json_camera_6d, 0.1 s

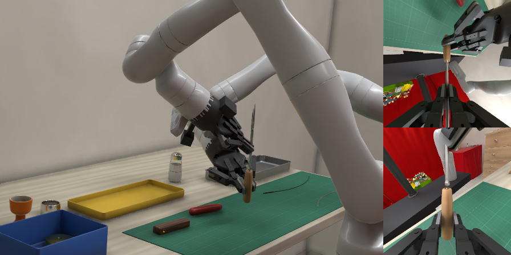R 127 134 1526, 39 57 -72, -92 24 -31, 18. L 117 37 1430, 70 57 43, 3 -62 78, 5. Camera 501, 7 -98 -18
{"right": {"position": [0.127, 0.134, 1.526], "rotation": [0.002, -0.784, -0.620, -0.921, 0.240, -0.306], "gripper": 0.018}, "left": {"position": [0.117, 0.037, 1.430], "rotation": [-0.711, 0.533, 0.458, 0.034, -0.624, 0.780], "gripper": 0.005}}

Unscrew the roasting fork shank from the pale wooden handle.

{"right": {"position": [0.127, 0.134, 1.525], "rotation": [0.005, -0.785, -0.619, -0.920, 0.239, -0.311], "gripper": 0.000}, "left": {"position": [0.116, 0.040, 1.425], "rotation": [-0.665, 0.705, 0.246, -0.354, -0.588, 0.727], "gripper": 0.000}}
